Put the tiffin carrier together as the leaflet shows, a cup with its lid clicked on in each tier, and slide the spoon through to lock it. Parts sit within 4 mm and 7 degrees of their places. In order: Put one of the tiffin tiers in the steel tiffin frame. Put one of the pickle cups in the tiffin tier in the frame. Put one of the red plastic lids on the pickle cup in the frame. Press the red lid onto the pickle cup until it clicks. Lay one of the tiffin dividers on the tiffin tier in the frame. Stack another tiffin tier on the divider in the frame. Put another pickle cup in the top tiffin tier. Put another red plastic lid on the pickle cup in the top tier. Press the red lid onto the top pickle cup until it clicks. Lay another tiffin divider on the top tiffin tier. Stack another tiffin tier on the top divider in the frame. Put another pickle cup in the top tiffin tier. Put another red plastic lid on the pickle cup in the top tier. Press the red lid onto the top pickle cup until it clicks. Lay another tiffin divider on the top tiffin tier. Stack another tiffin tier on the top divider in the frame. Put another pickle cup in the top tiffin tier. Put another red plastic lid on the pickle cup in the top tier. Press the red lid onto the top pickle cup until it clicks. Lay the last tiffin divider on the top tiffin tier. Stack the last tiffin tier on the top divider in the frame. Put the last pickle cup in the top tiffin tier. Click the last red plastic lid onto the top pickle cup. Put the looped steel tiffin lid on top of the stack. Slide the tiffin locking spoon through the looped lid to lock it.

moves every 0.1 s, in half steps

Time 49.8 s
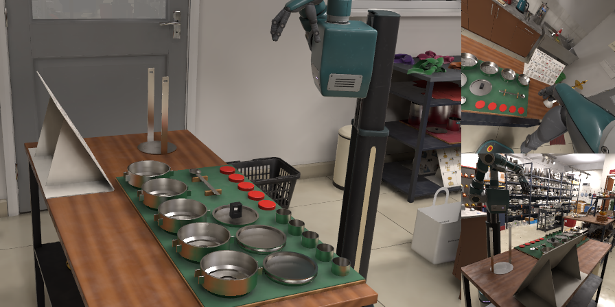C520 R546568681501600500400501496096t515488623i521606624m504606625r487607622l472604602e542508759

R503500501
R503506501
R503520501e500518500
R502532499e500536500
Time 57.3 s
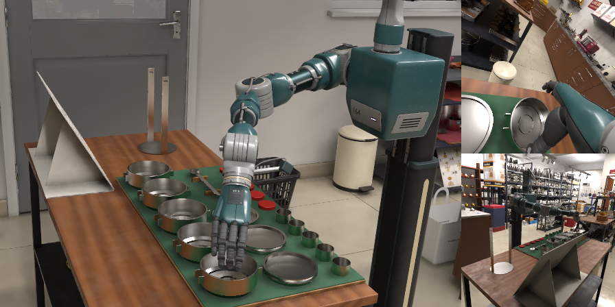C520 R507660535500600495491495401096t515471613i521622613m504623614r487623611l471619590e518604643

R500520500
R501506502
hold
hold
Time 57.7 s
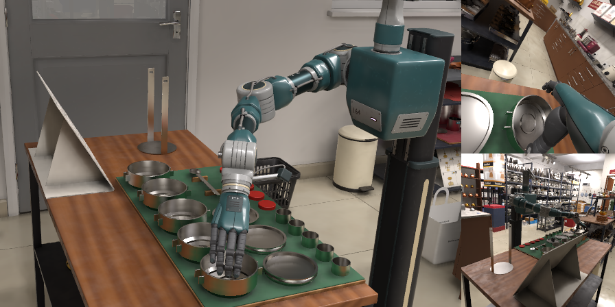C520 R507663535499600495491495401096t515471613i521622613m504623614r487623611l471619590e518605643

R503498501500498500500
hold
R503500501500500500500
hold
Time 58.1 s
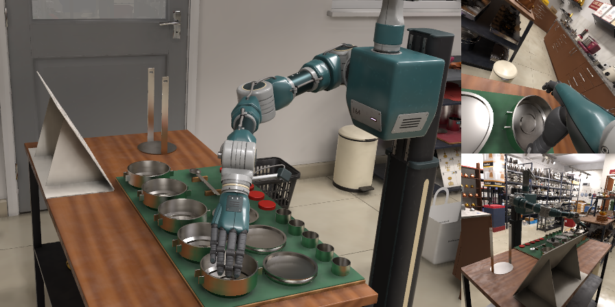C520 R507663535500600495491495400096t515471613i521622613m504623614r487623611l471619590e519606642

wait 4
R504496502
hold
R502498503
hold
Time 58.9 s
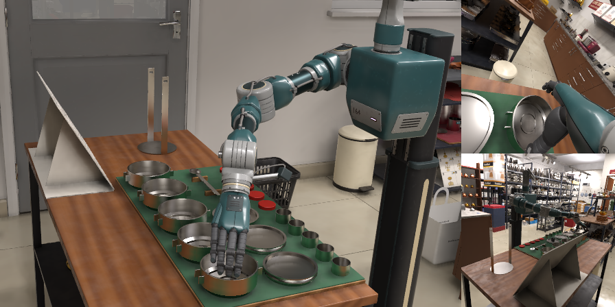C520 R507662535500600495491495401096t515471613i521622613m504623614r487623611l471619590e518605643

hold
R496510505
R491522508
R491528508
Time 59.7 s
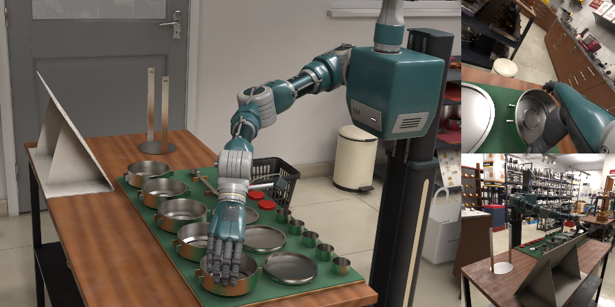C520 R505669536500600495491495401096t515471613i521622613m504623614r487623611l471619590e519609643

Rt500501501i500498502m500498502r500497502l501497503
Rt500506504i500492506m500493506r500491506l501492507
Rt500510506i500488508m500489508r500488508l500488509
Rt500510506i500488508m500488508r500488507l500490507
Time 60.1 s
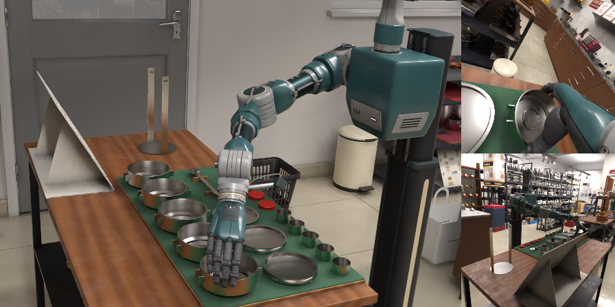C520 R505668536500600495491495401096t515476617i521616619m504616621r487614618l472608599e519609643

Rt500506504i500497501m500499500r500496503l500498502
Rt500508502i500493501m500498498
R502504503t500518506i500488503m500496499r500498501
Rt500521506i499486504m500493501r501496501
Rt500520506i499485506m500491503r501494502l500499500
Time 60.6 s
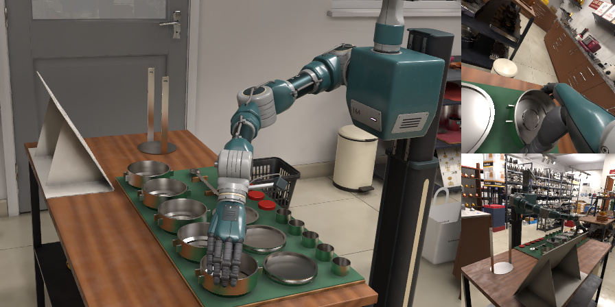C520 R505668536500600495491495401096t515480619i521613619m504615620r487612619l472609599e519609643

Rt500524506i499482507m500489504l500496503
Ri499482506
Rt499524506
Rt498524505
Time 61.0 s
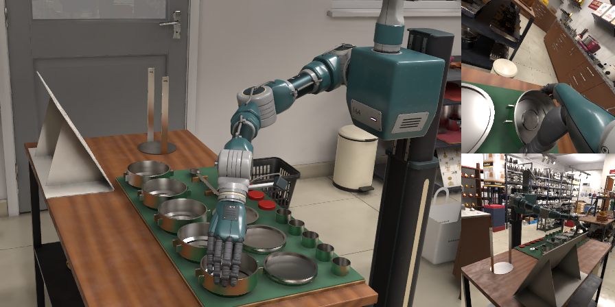C520 R505668536500600494491494401096t516480619i521613620m504614622r487611620l472605602e519609643

R501498502
R501478502
R501452502
R502420511500502500500t496522505i499481506m501489502r501494502
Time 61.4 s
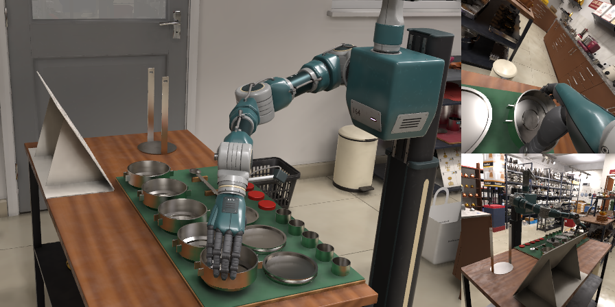C520 R505662536500600495491495401096t516481619i521614620m504614622r487611620l472604602e518607644

R496402525500504500500e467444531
R485410553500510500500
R478430578500514500500
R473450597500518500500
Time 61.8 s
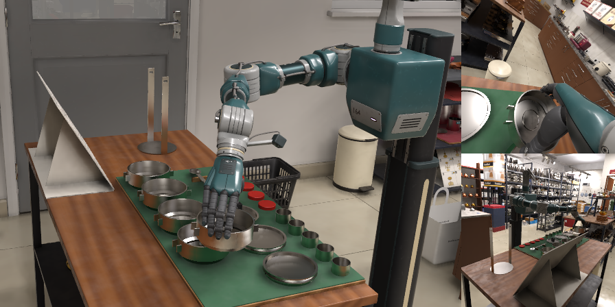C520 R501645548499600495483494402096t515481619i521614620m504614622r487611620l472604602e509596655

R471462605500520500500e457470604
R470468608502520499500e466474604
R469468606502520499500e474480599
R471468605502520499500e481480599
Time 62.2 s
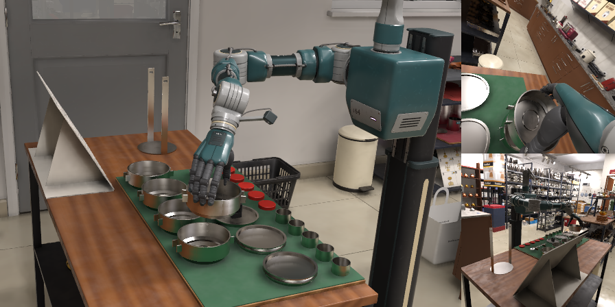C520 R494638571498600495469494405096t515481619i521614620m504614622r487611620l472604602e501591677

R471470605502520499500e487478600
R469470606502520499500e495480598
R469468606500520500500t496522505r502493502e501486597
R471470605502520499500e507484595
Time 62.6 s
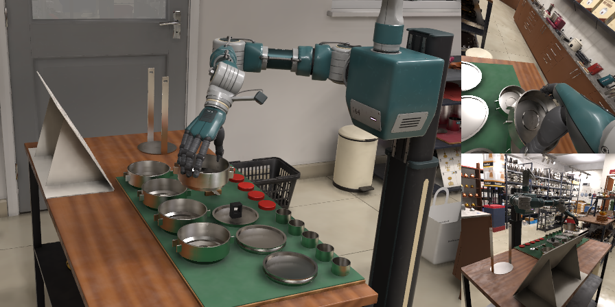C520 R487632594498600495455494411096t515481619i522614620m504614622r488612620l472604602e499587699

R471468605502520499500
R471468605503520501500
R470468603501520502500
R470468603502520499500
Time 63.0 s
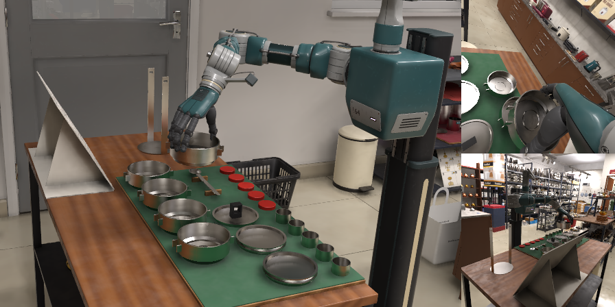C520 R480625616497600496442494418096t514481619i522614620m504614622r488612620l472604602e503584719

R469468606502520499500t498521505e534488586
R471468605502518499500e539486582
R470468603501520502500
R470468603502520499500
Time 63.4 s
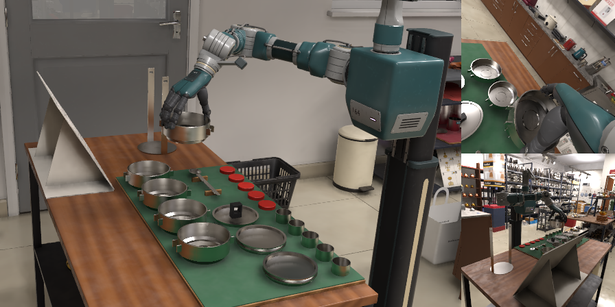C520 R473619639496600496431495428096t515481619i522614620m504614622r488612620l472604602e511582736

R470468603502520499500
R471468605502520499500
R471468605501520502500
R471466605501520502500e550496554
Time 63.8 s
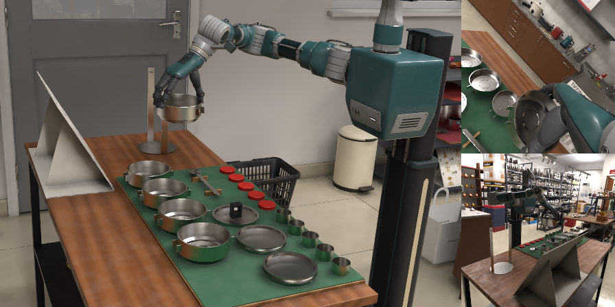C520 R466613661496600497421495438096t515481619i522614620m504614622r488612620l472604602e521583750

R470466603502520499500
R470466603502520499500
R470468603501520502500t499520505i497481506m501489502r501492502
R471468605501520502500
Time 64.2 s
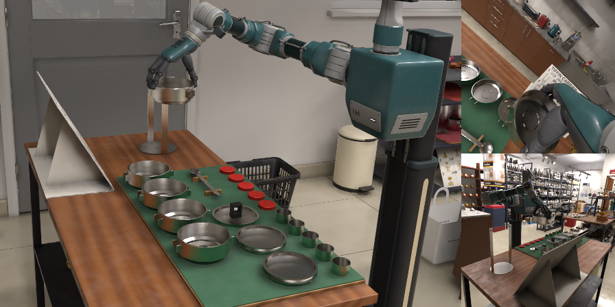C520 R459606684495600498413495451096t515481619i521614620m504614622r488611620l472604602e530583759

R473468604502520499500
R473470604502520499500
R471472605503520501500
R469478606501520502500
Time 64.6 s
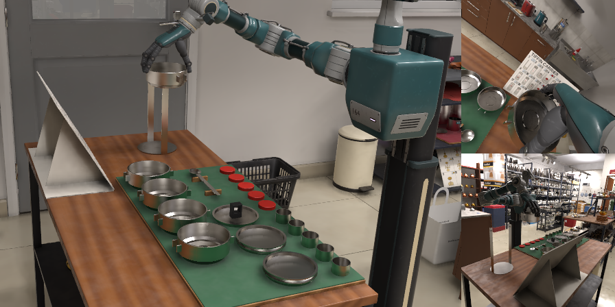C520 R453600706496600499407496464096t516480619i521614620m504614622r487611620l472604602e536584764

R470484608501522502500e522498515
R470488608501522502500t496520504r502493502
R472490607503520501500
R470496608502520499500
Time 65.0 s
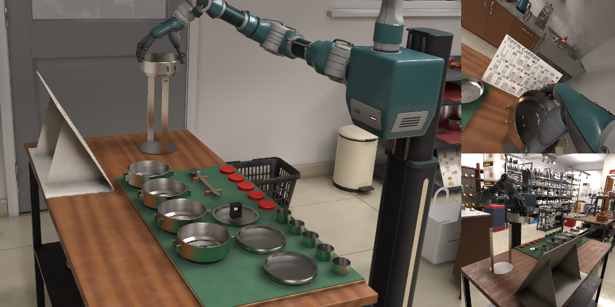C520 R445598730496600500402496478096t516481619i521614620m504614622r487611620l472604602e540584766

R470496608500520500500
R472496602501520502500
R476498593503518501500
R484512567503514501500
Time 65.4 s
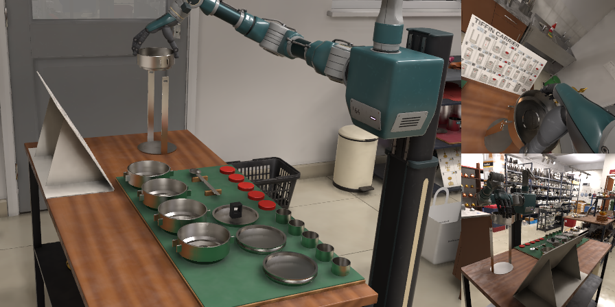C520 R439599751496600500400496492096t516481619i521614620m504614622r487611620l472604602e540584766

R489524541501510502500
R497522518
R502514503
Rt495519504r502492502
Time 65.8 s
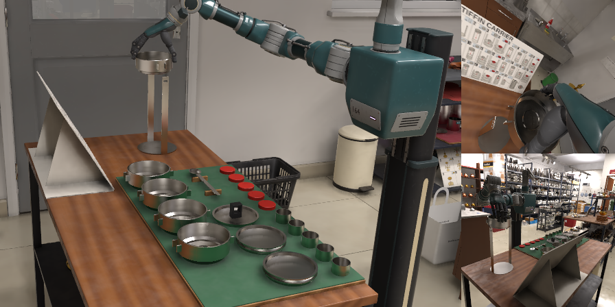C520 R438604755495600500400495495096t516481619i521614620m504614622r487611620l472604602e541585767

hold
hold
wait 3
R504496495
hold
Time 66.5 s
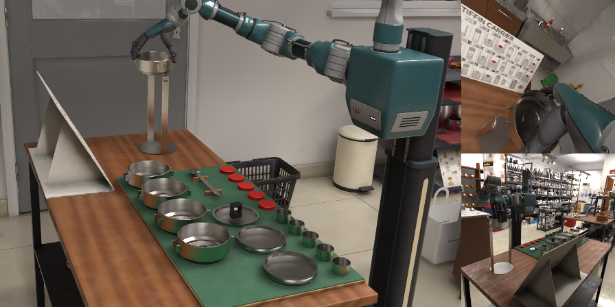C520 R438604754495600500400495495096t515481619i521614620m504614622r487611620l472604602e541585767

hold
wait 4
R505498497t495518504m502488502
R508498498498500501500
R510500497
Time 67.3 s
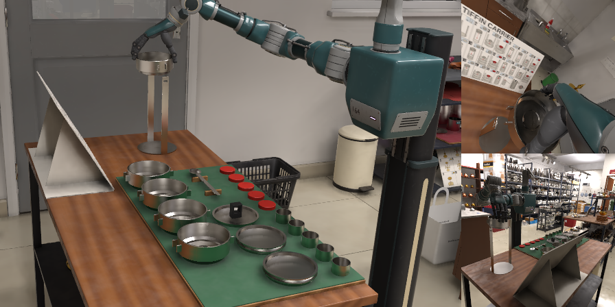C520 R438604754495600500400495495096t514481619i521614620m504614622r488611620l472604602e541585767

R511500496497502502500
R510498494497502502500
R511498496497500502500
R511500496497500502500
